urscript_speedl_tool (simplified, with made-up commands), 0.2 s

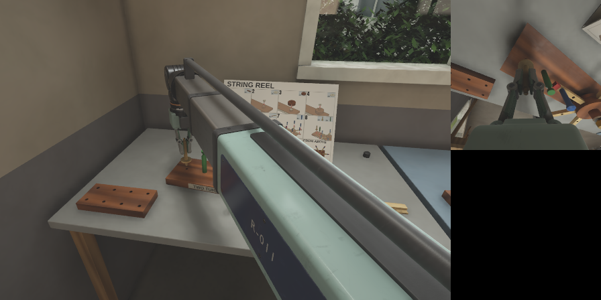R -131 389 701, 0 100 0, 93 0 36, 10. Base. Camera 494, 0 49 87, 100 0 0

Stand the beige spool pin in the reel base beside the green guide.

speedl(in_tool([0.001, 0.000, 0.026, -0.01, 0.11, 0.00]), a=5)
rq_move(238)
set_base([0.000, 0.000, 0.00])
